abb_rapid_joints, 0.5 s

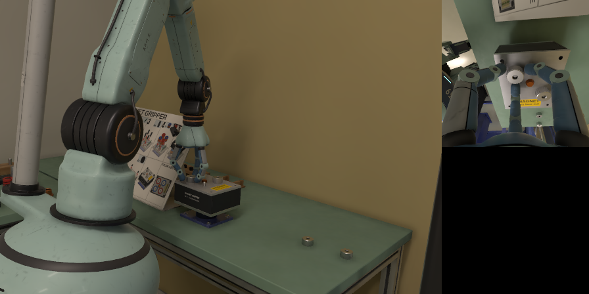R joints -20 13 127 -5 32 59, 336 129 123, 0 0 -100, 83 -56 0, 34, tips 0 -25 147, 22 13 147, -21 13 146. Torso joints 268. Base. Camera -478 -728 472, 72 66 -22, 68 -73 5
MoveAbsJ [-20.2,13.4,127.0,-5.3,31.7,58.7], vmax, fine, tool0;
g_MoveTo 34.3;
Set_thumb [0.0,-25.4,147.0];
Set_index [21.6,12.9,146.5];
Set_middle [-21.5,12.6,146.2];
Set_torso [267.9];
Set_base [0.0,0.0,0.0];

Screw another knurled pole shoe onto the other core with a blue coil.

MoveAbsJ [-20.1,13.4,127.0,-5.3,31.7,58.9], vmax, fine, tool0;
g_MoveTo 23.1;
Set_thumb [0.0,-20.5,146.6];
Set_index [16.2,8.9,146.6];
Set_middle [-16.4,10.1,146.3];
Set_base [0.0,0.2,0.0];
